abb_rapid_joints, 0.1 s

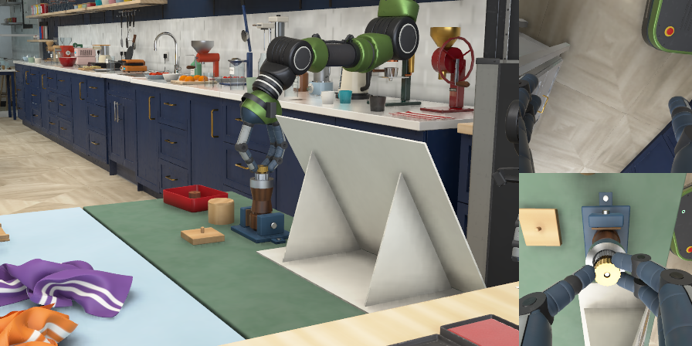R joints 9 10 80 -8 -51 -167, 590 -315 950, 0 0 -100, -95 33 0, 17, tips 0 -18 145, 12 15 146, -12 17 147. L joints 0 19 50 0 -109 0, 477 221 849, 0 0 -100, -100 0 0, 126, tips 0 75 145, 12 -74 147, -12 -74 147. Torso joints 830. Base. Camera 1747 592 1204, -77 -61 -18, -62 79 0
T_ROB_R: MoveAbsJ [9.1,10.2,80.3,-8.1,-51.1,-167.3], vmax, fine, tool0;
T_ROB_R: g_MoveTo 16.9;
T_ROB_R: Set_thumb [0.0,-17.9,144.5];
T_ROB_R: Set_index [11.5,14.9,146.2];
T_ROB_R: Set_middle [-11.5,17.4,146.5];
T_ROB_L: MoveAbsJ [0.0,19.2,50.1,0.0,-109.2,0.0], vmax, fine, tool0;
T_ROB_L: g_MoveTo 126.1;
T_ROB_L: Set_thumb [0.0,75.2,145.4];
T_ROB_L: Set_index [11.5,-74.1,146.5];
T_ROB_L: Set_middle [-11.5,-74.1,146.5];
Set_torso [830.1];
Set_base [0.0,0.0,0.0];

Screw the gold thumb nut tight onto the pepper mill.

T_ROB_R: MoveAbsJ [6.5,11.4,78.8,-22.2,-56.0,-143.8], vmax, fine, tool0;
T_ROB_R: g_MoveTo 2.0;
T_ROB_R: Set_thumb [0.0,-4.5,139.6];
T_ROB_R: Set_index [11.5,3.4,142.3];
T_ROB_R: Set_middle [-11.5,4.0,142.1];
T_ROB_L: MoveAbsJ [0.1,19.2,49.9,0.0,-109.1,-0.1], vmax, fine, tool0;
Set_base [0.0,-0.1,0.0];
